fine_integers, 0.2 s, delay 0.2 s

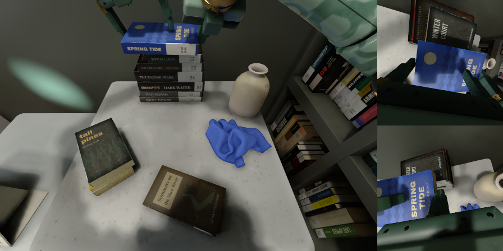R 639 42 1023, 55 23 -80, 22 -97 -12, 0. L 625 175 1039, 28 -21 -94, 8 -97 25, 110. Base. Head 9 52. Camera 224 11 1189, 61 9 -78, 15 -99 0
63871,4153,102284,-28050,-2586,-8967,0,62480,17452,103923,28745,1728,3951,11000,0,0,0,1500,9002

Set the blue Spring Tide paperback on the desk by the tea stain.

59893,5517,93464,-27784,-2907,-8553,18,58807,17426,95303,28401,1694,3678,11000,-19,-1,1,1495,9001
